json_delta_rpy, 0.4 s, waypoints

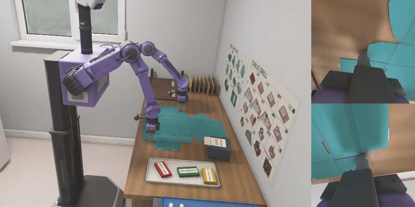R 428 -103 12, 0 0 -100, 2 -100 0, 0. L 605 313 13, 0 1 -100, 2 -100 -1, 0. Base. Camera 497 -1323 835, -4 90 -43, 100 7 6

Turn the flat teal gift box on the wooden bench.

{"right": {"position": {"x": 7.1, "y": -8.1, "z": 15.9}, "rotation": {"roll": 0.1, "pitch": -0.7, "yaw": 0.0}}, "left": {"position": {"x": 2.1, "y": 8.0, "z": 14.9}, "rotation": {"roll": -0.1, "pitch": 0.0, "yaw": 0.0}}, "base": {"forward": -0.1, "left": 0.0, "turn_left": 0.0}}
